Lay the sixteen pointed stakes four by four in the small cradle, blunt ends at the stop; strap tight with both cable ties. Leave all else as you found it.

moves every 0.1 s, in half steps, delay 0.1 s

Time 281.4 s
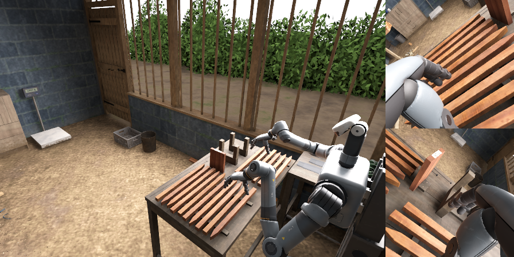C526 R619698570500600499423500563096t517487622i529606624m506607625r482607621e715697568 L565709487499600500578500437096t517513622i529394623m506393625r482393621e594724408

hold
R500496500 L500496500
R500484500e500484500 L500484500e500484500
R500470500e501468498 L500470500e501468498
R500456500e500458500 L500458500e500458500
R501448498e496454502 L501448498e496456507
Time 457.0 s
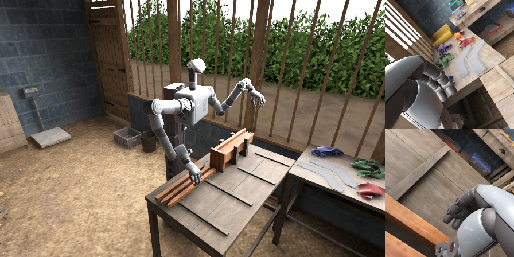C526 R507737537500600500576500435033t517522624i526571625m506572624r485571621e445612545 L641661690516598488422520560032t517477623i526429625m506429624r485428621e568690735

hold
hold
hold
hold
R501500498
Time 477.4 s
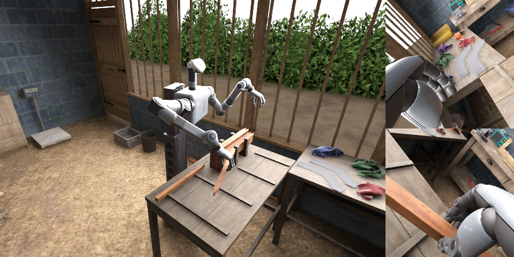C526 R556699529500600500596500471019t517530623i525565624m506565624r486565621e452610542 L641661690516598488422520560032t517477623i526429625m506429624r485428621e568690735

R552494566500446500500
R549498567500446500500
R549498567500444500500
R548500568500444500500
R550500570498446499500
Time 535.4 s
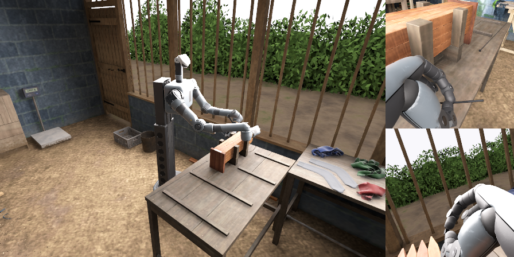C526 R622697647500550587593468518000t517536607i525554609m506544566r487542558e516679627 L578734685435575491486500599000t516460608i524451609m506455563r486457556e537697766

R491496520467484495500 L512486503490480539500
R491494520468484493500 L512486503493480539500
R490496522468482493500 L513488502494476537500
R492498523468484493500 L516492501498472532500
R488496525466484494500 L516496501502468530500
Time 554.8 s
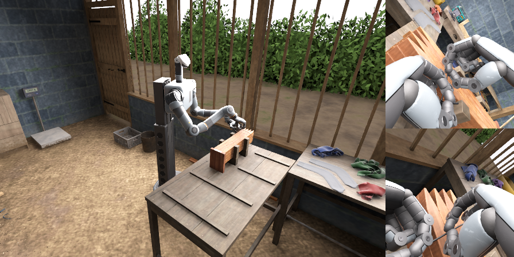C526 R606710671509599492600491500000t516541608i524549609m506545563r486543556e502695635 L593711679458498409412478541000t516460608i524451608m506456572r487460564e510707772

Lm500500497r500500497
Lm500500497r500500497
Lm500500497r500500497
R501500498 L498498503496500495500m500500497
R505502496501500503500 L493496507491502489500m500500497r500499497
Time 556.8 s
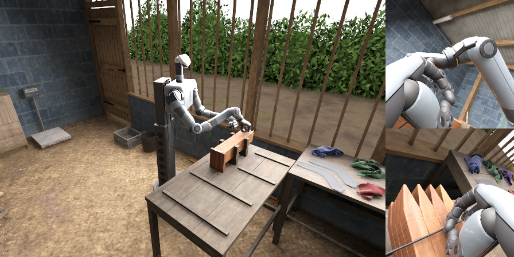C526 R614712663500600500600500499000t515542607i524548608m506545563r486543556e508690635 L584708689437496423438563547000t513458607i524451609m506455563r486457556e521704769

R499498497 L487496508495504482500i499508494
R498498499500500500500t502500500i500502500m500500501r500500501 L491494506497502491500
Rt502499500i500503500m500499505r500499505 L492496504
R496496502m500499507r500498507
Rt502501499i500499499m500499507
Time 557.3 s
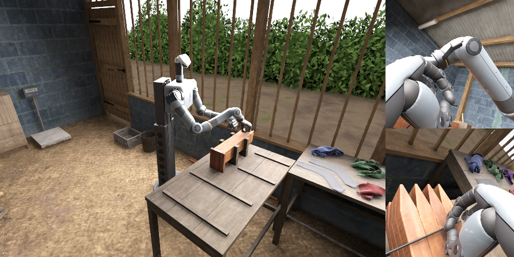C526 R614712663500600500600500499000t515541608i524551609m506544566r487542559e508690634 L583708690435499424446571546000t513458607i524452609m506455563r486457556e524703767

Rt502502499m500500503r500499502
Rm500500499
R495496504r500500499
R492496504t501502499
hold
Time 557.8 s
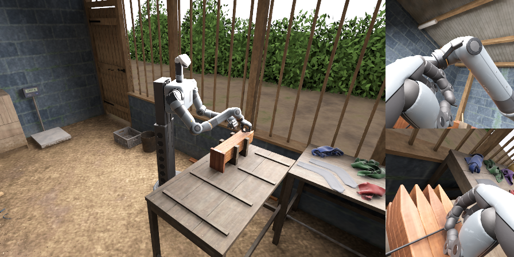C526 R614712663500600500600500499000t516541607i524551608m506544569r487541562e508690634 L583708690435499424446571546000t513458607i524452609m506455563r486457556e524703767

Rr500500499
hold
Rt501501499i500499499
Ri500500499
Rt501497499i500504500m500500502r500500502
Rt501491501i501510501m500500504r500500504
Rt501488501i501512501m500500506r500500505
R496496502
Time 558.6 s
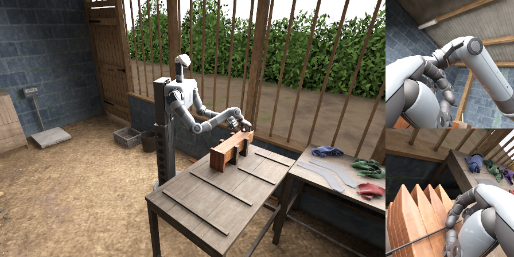C526 R614712663500600500600500499000t516536607i525557609m506544572r487541564e508690634 L583708690435499424446571546000t513458607i524452609m506455563r486457556e524703767

Rt500495500
Rt500499500i500501500
hold
R495494504i500499500
R484484513t501501500 L494496501
R471476526500498500500i500499500
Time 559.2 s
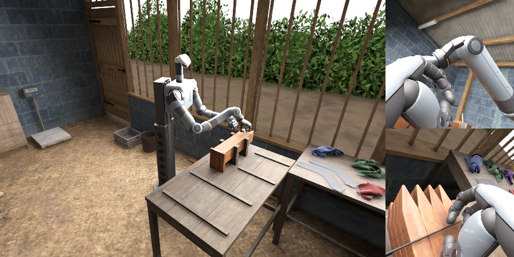C526 R613711663500600500600500499007t517530608i525563609m506544575r487541566e508690635 L583708690435499424446571546000t513458607i524452609m506455563r486457556e524703767

R454478539500494500500
R447486546500492500500
R454494539499492502500
R468496527499494502500
R481498514500496500500
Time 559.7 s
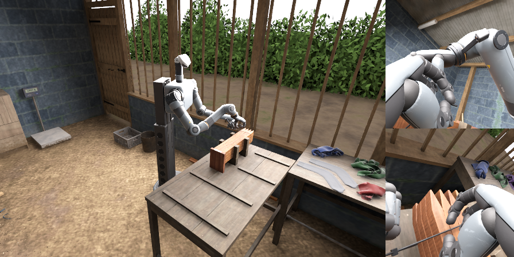C526 R603708673500600500600500504006t517530608i525562609m506544575r487541566e504694636 L583708689435499424446571546000t513458607i524452609m506455563r486457556e524703767

hold
R497498501
hold
hold
R494512508498502499500
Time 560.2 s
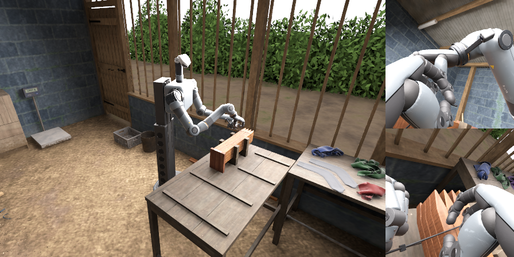C526 R601708674500600500600500505006t517530608i525562609m506544575r487541566e503694636 L583708689435499424446571546000t513458607i524452609m506455563r486457556e524703767

R494524513498504499500
R493530510
R494528506498502499500
R495516504
hold
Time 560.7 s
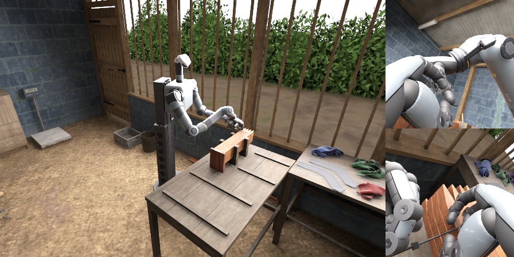C526 R601714676500600499600500503006t517530608i525562609m506544575r487541566e500696637 L583708689435499424446571546000t513458607i524452609m506455563r486457556e524703767

hold
Rt500504500i500495500
hold
Ri500495500
Rt500503500i500495500
Ri500495500
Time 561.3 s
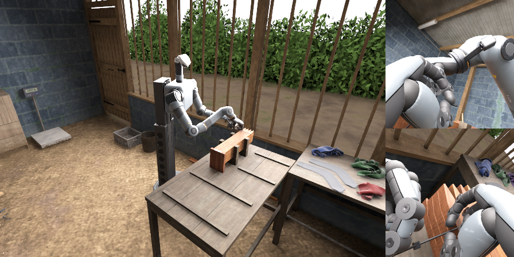C526 R601714676500600499600500503000t517534608i525557609m506544575r487541566e500696637 L583708689435499424446571546000t513458607i524452609m506455563r486457556e524703767

Rt500503500i500495500
Rt500504500i500495500
Rt500504500i500495499
Rt500504500i500495499
Rt500505499i500496498
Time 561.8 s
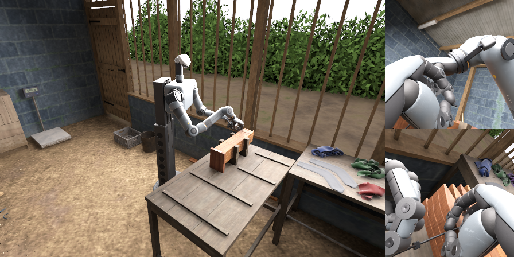C526 R601714676500600499600500503000t517538608i524551609m506544575r487541566e500696637 L583708689435499424446571546000t513458607i524452609m506455563r486457556e524703767

Rt500503499
Rt501504497i500496497m500500499
Rt502507496i500494495m500500497r500500497
Rt502509495i499492494
Rm500500497r500500497
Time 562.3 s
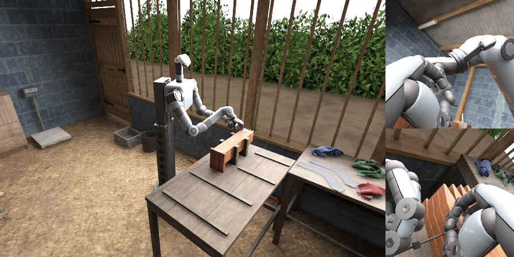C526 R601714676500600499600500503000t517539608i524550609m506544573r487541565e500696637 L583708689435499424446571546000t513458607i524452609m506455563r486457556e524703767

Rm500500497r500500497
Rm500500497r500500497
Rm500500497r500500497
Rm500500497r500500497
R500496500m500500497
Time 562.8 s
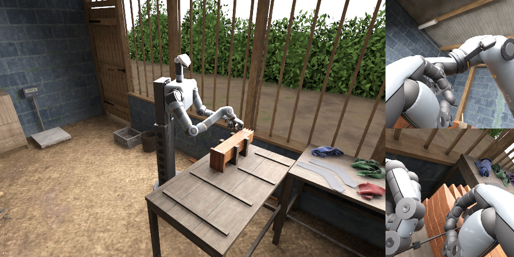C526 R601714676500600499600500503000t517539608i524550609m506544569r487541560e500696637 L583708689435499424446571546000t513458607i524452609m506455563r486457556e524703767

R502494497500502500500m500500497r500501497
R506492492502504501500m500500497
R512488486503506499500m500500497
R516486484501506498500m500501498r500501499
R518488481500504500500
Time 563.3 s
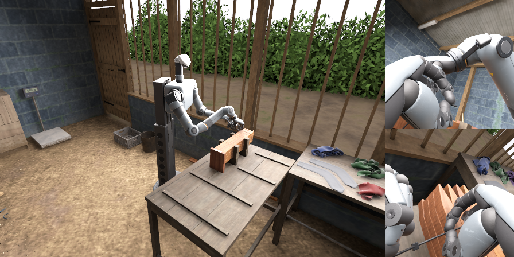C526 R603713674500600500600500500000t517539608i524549609m506544564r487542557e501696637 L583708689435499424446571545000t513457607i524452609m506455563r486457556e524703767

R521492480500504500500
R521492480
R521492480
R522494478
R522494478
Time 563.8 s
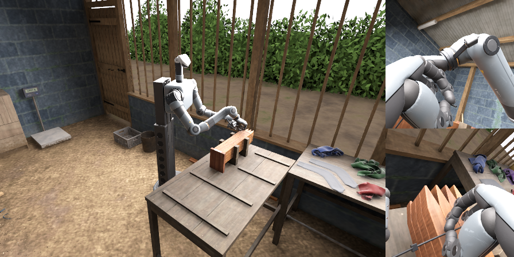C526 R607712670499600500600501498000t517538608i524549608m506545563r486543556e504693637 L583708690435499424446571545000t513457607i524452608m506455563r486457556e524703767

R521496480
R519494482
R516494484
R509494489
hold
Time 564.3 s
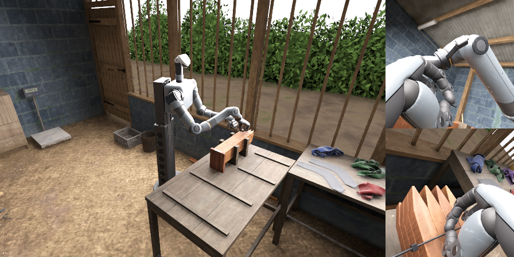C526 R611712666500600500600500498000t517538608i524548608m506545563r486543556e507691636 L583708690435499424446571545000t513457607i524452608m506455563r486457556e524703767

hold
hold
hold
hold
R500500500
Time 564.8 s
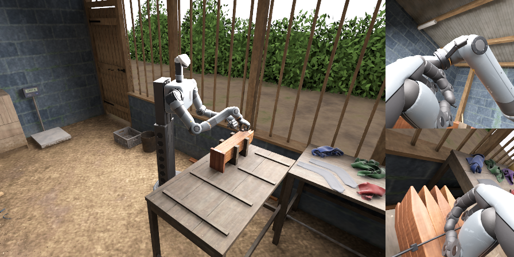C526 R612712666500600500600500498000t517538608i524548608m506545563r486543556e507691636 L583708690435499424446571545000t513457607i524452608m506455563r486457556e524703767

hold
hold
hold
R500500500
hold
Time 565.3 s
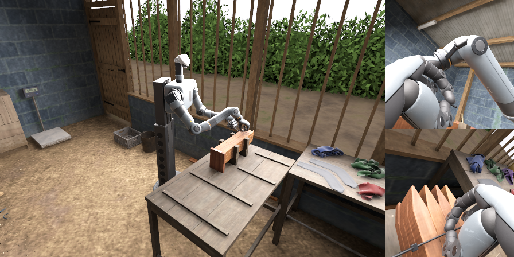C526 R612712666500600500600500498000t517538608i524549608m506545563r486543556e507691636 L583708690435499424446571545000t513457607i524452608m506455563r486457556e524703767

hold
hold
hold
R501496498t502508496i500495496
R503494495t501502498i500501499m500499504r500499504e505492489
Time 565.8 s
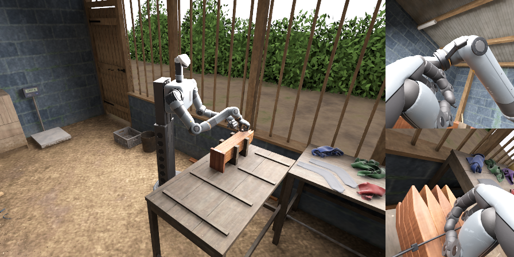C526 R611712666500600500600500498000t517538608i524549608m506545563r486543556e507691636 L582708690435499424446571545000t513457607i524452608m506455563r486457556e524703767

R503492495t501495499i501510500m500500506r500497507e506490484
R503494495t501492500i501513501m500498509r500499506
Ri501512501m500499508r500500506
Rm500500505r500500504
Ri500502500
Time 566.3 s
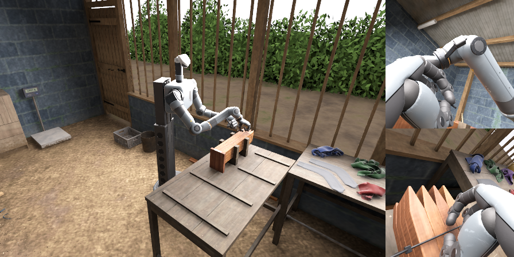C526 R612712665500600500600500498004t517531608i525561609m506543573r487541564e508690634 L582708690435499424446571546000t513457607i524452608m506455563r486457556e524703767

L499500502
hold
hold
hold
hold
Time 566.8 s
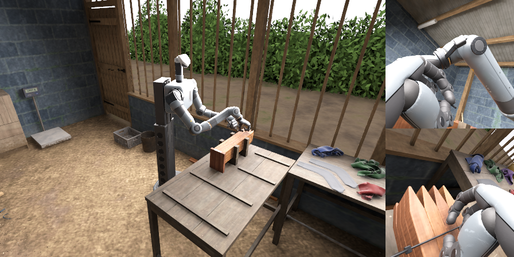C526 R612711665500600500600500498007t517530608i525562609m506544574r487540566e508690634 L582708690435500424446571546000t513457607i524452608m506455563r486457556e524703767

R499488502
R499466502500498500500
R496458502498492499500 L499502502502500497500
R491466506495480497500 L500508500504502486500
R489478509493468496500 L498516499507502476500
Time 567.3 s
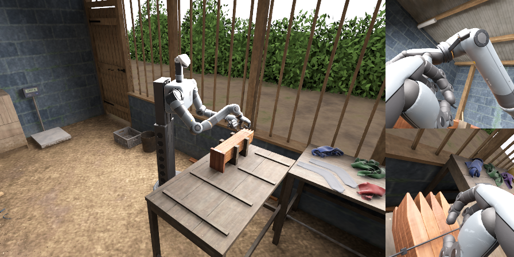C526 R612705666501600499600499503007t517530608i525562609m506544574r487540566e509689633 L582709690435502424448571547000t513457607i524452608m506455563r486457556e524703767

R488488514493464496500 L499524497509502465500
R487494513492464497500 L501528498511502459500
R486496510492464497500 L501528498513502456500
R487494513493464496500 L501528498513500456500
R487496513493464496500 L502528497513498456500
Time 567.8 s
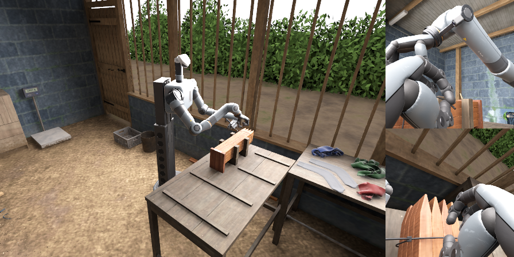C526 R608702669506600493593497536007t517530608i525562609m506544574r487540566e508688628 L583717689439532427476580555000t513457607i524452608m506455563r486457556e529701768

R489496509495468497500 L502528497511496455500
R493496507497476498500 L501526496511494455500
R495498504498486499500 L501526496510492456500
R496498502 L502528497507490457500
L503530495506490456500
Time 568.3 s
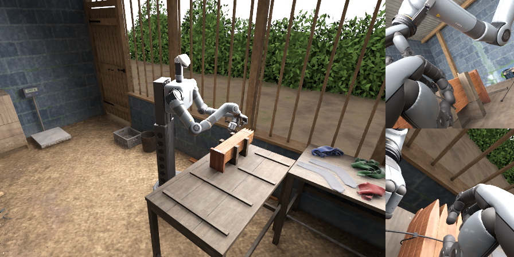C526 R606702671511599491583496556007t517530608i525562609m506544574r487540566e507686625 L584725688463560429507578563000t513457607i524452608m506455563r486457556e528701770

R500500500500500500500 L503532492503488456500
L506534492498488456500
L507536490497488457500e472510505
L508534491496488463500
L506526494496490471500
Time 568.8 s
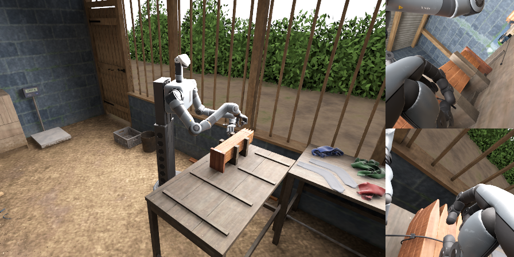C526 R606702671511599491583496556007t517530608i525562609m506544574r487540566e507686625 L587735686498569428530569565000t513457607i524452608m506455563r486457556e521704772

L502518497497494483500
hold
L499506502500498500500
L499504502
L497502501500500500500
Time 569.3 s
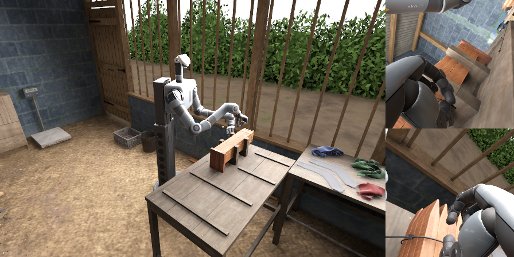C526 R606702671511599491583496556007t517530608i525562609m506544574r487540566e507686625 L589738685509567426535567565000t513457607i524452608m506455563r486457556e518705772

hold
hold
R503502499
hold
hold
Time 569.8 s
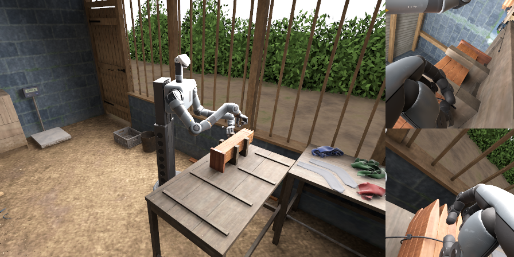C526 R607702671511599491583496556007t517530608i525562609m506544574r487540566e507686625 L589738685509567426536567565000t513457607i524452608m506455563r486457556e518705772

hold
hold
L499502502
L498504503
L498504503
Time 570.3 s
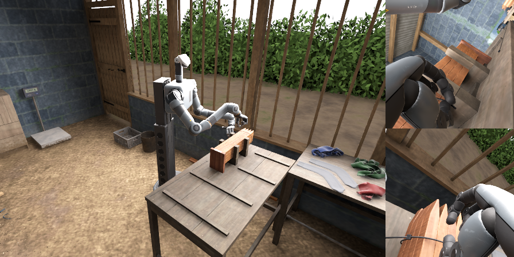C526 R607702671511599491583496556007t517530608i525562609m506544574r487540566e507686625 L589738685509567426535567565000t513457607i524452608m506455563r486457556e518705772

L496504502
L495506504
L495508504
L494508506
L494508506
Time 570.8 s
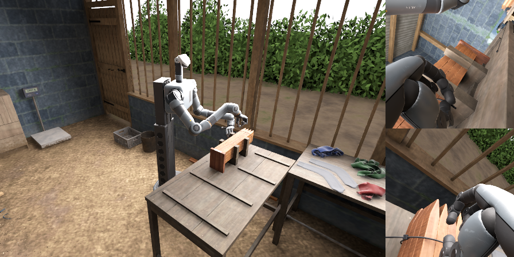C526 R607702671511599491583496556007t517530608i525562609m506544574r487540566e507686625 L588739686509567426535567565000t513457607i524452608m506455563r486457556e517705772

L494508506
L492510504
L491510506
L493510507
L493510507
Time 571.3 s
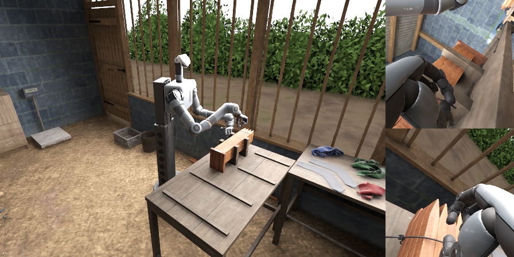C526 R607702671511599491583496556007t517530608i525562609m506544574r487540566e507686625 L586741687509567426535567565000t513457607i524452608m506455563r486457556e516705773

L491512506
L491510506
L491510506
L494508506
L493510507
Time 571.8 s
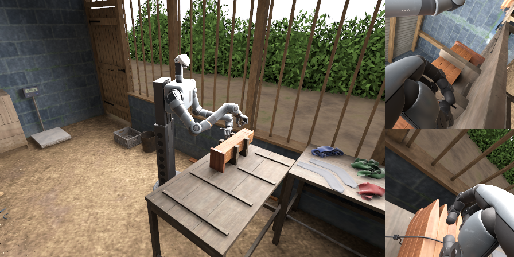C526 R607702671511599491583496556007t517530608i525562609m506544574r487540566e507686625 L584743689509567426535567565000t513457607i524452608m506455563r486457556e514706773

R500500500 L490512508502500501500
L490508508
L501498498500500500500
hold
hold
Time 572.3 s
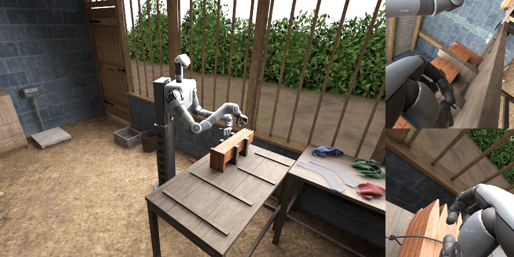C526 R607702671511599491583496556007t517530608i525562609m506544574r487540566e507686625 L584744689509567427535567566000t513457607i524452608m506455563r486457556e513706774

L501500498
hold
L500500500
hold
hold
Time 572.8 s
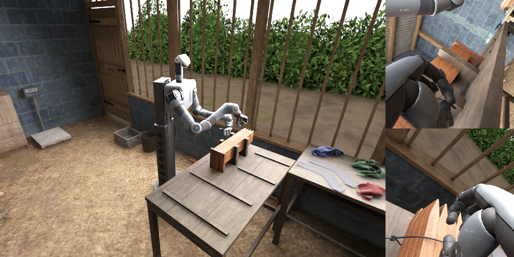C526 R607702671511599491583496556007t517530608i525562609m506544574r487540566e507686625 L584744689509567427535567566000t513457607i524452608m506455563r486457556e514706774

hold
hold
hold
hold
R494506506493498493500t500502500i500499500 L500502500
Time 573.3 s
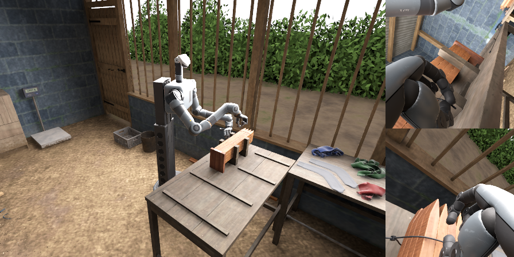C526 R607702671511599491583496556007t517530608i525562609m506544574r487540566e507686625 L584744689509567427535567566000t513457607i524452608m506455563r486457556e514706774

R488512511485496487500t500506500i500495500
R482520517477496480500
R476526522469494474500i500495500
R472532524467494470500t500502500i500495500
R472534524465494469500t500502500i500495500
